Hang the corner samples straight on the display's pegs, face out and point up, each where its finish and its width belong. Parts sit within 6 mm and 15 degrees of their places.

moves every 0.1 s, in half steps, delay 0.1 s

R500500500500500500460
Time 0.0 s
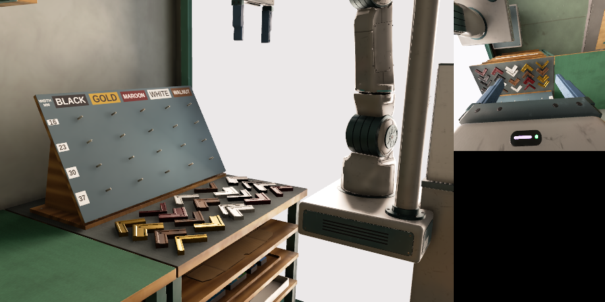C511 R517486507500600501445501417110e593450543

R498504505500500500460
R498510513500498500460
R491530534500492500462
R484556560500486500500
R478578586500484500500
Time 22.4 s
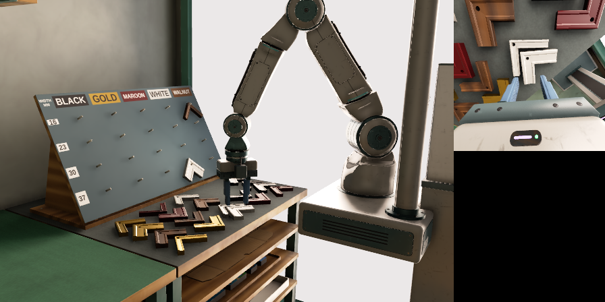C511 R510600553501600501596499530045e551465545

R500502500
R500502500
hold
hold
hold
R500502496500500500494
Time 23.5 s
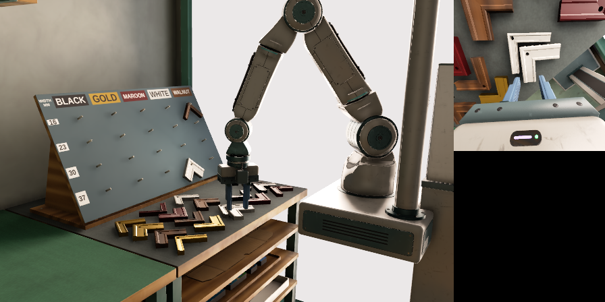C511 R511604550500600500596500529039e549466544

R502528495
R501526497
R500520500
R498510501
hold
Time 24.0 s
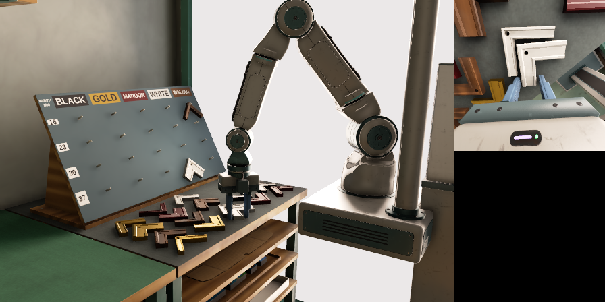C511 R511610549500600500596500529039e544469544

hold
hold
R500500500500500500461
hold
hold
hold
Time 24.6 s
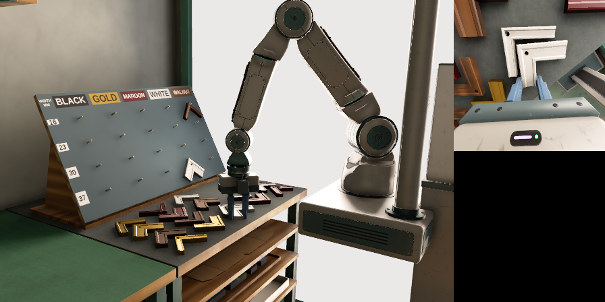C511 R511610549500600500596500529029e544470545

R502496499
R502488499
R501474502
R499462503
R491456516503500505500
R479452538509502513500
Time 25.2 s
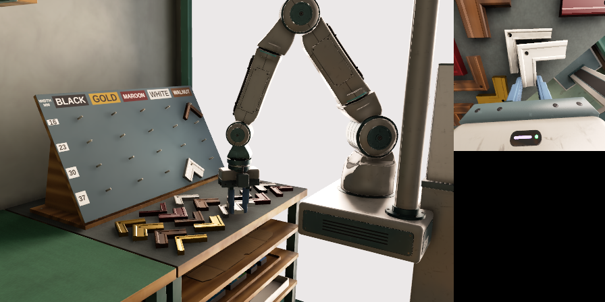C511 R511604549500600500596500529029e548467544

R462454570516502526500
R447460601524502537500
R437468624528504544500
R432470631529504546500
R431468634530504548500
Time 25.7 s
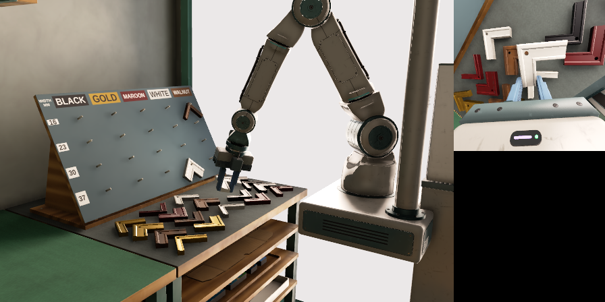C511 R499594572472594517593522528029e555462545

R431466634531502549500e468518521
R431466634531502549500e459526538
R432468636531504549500
R432470629527502547500
R436472618525502543500
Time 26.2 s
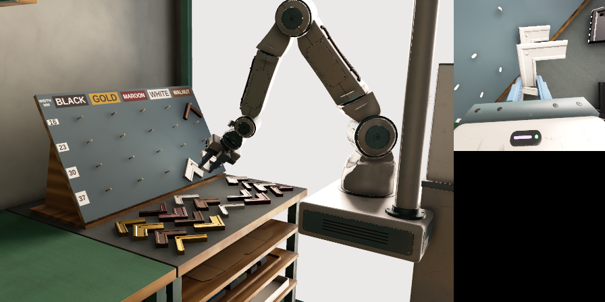C511 R481586605438568539578551536029e547467552

R449482595521502534500
R464492560512500523500
R476500531507500512500
R486502516
R492504506
